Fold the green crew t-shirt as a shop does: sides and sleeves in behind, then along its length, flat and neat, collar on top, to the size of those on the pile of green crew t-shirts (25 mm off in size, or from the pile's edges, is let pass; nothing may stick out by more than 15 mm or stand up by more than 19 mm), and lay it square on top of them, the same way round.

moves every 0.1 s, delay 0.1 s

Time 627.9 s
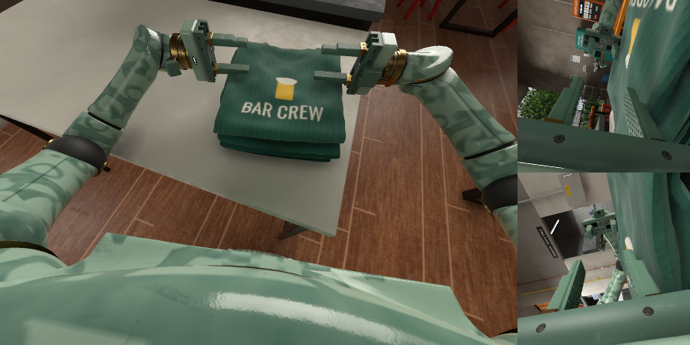C566 R533565345401502517502600500048e610571267 L495567349600502490498600501049e407580292 E508566

R500509499 L500509499
R500505499 L500505499
hold
hold
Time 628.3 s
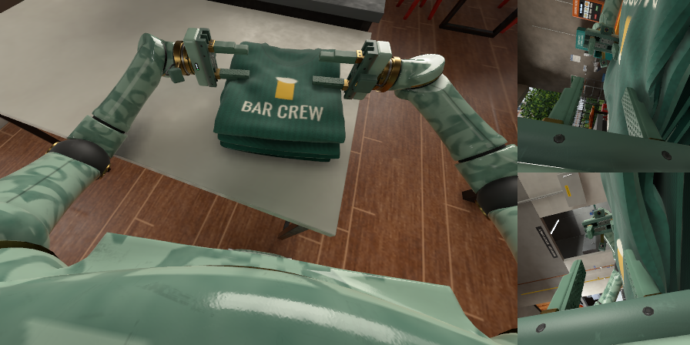C566 R533567345401502517502600500047e610572267 L495569349600501491499600501048e408581291 E508566

R500501500 L500502500
R500495500 L500496500
R500488500 L500489500
R501483502 L500483502
R501481505 L500481505
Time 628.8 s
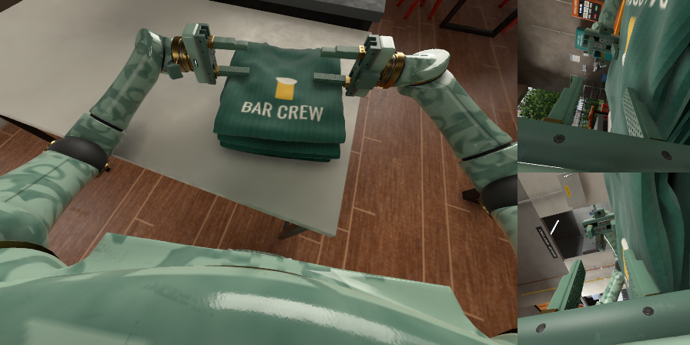C566 R533563346401502517502600500048e610570267 L495565350600502491498600501049e407579292 E508566

R501486510 L501487510
R501495513 L502495513
R502504512 L502503511
R502510507 L501509507e510505502
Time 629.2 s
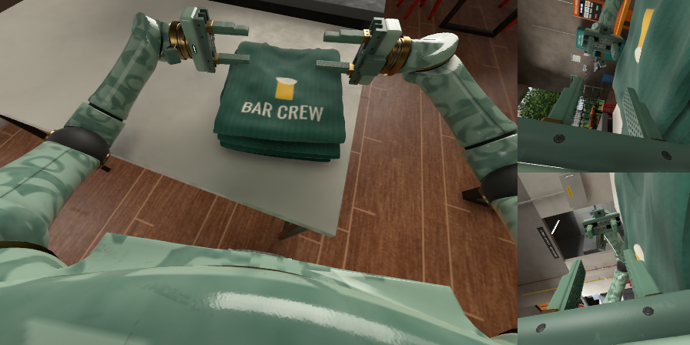C566 R534561350401502517502600500048e608568271 L496563354600502490498600501049e410577296 E508566

R500513503 L500513503e511510498
R500514500 L500515501
R500512499 L500512500
R500510499 L500509499
